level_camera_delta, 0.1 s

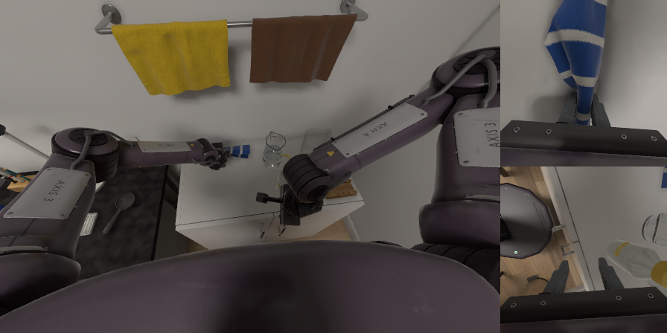R 111 557 190, -3 97 26, 7 -25 97, 48. L -148 661 509, -10 70 71, -10 -71 69, 21. Base. Camera 1041, 0 84 54, 100 0 0

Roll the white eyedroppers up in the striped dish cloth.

L500500501498500500499 B500500500
